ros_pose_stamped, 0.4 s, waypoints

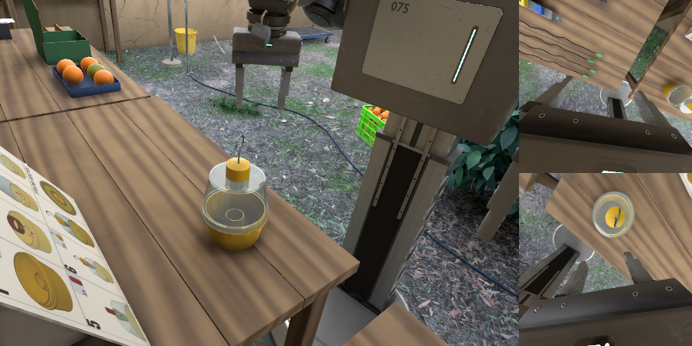R 398 -165 1089, 0 0 -100, 73 -68 0, 66. L 560 294 1159, 0 0 -100, 0 -100 0, 110. Base. Camera 864 226 1340, -65 -52 -56, -67 74 9
right_pose: {position: {x: 0.3981, y: -0.1649, z: 1.0887}, orientation: {x: -0.918, y: -0.397, z: -0.001, w: 0.002}}
right_gripper: {position: 0.0660}
left_pose: {position: {x: 0.5604, y: 0.2942, z: 1.1592}, orientation: {x: 1.000, y: 0.000, z: 0.000, w: 0.000}}
left_gripper: {position: 0.1100}
base: {forward: 0.0000, left: 0.0000, turn_left: 0.000}

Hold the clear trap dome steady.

finished: true
